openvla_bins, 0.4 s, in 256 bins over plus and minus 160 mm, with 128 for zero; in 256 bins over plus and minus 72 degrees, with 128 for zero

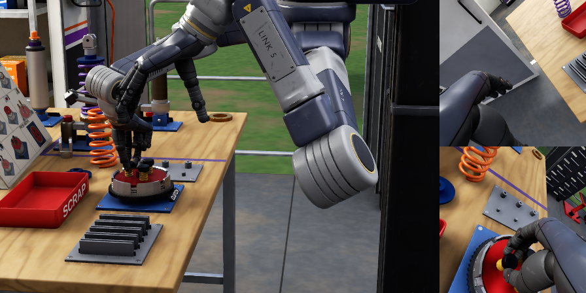R -209 37 1674, 1 96 29, 31 -28 91, 15, tips 11 32 124, 25 62 125, 6 63 125, -10 42 56, -22 41 51. L -84 -49 1121, 1 96 29, 99 3 -14, 96, tips 15 12 123, 21 -106 124, 4 -106 125, -13 -107 122, -28 -104 102. Base. Camera 603, -1 -96 -29

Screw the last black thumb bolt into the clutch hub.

128 128 128 128 128 128 42 118 103 139 130 139 132 129 142 133 128 128 128 128 128 128 128 128 128 128 128 128 255 128 128 128 128 128 128 128 128 128 128 128 128 128 128 128 128 128 128
